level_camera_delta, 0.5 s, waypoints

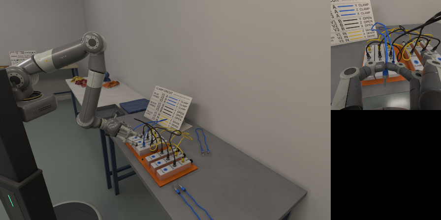R -190 596 1000, 79 46 40, 42 6 -90, 0, tips 0 -13 158, 30 100 175, 0 9 161, -30 98 175. Base. Camera 1619, 1 41 91, 100 -3 0

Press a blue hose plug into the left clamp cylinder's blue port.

R583518403508516460500t500516489i500500500m500475482r500501500 B500500500
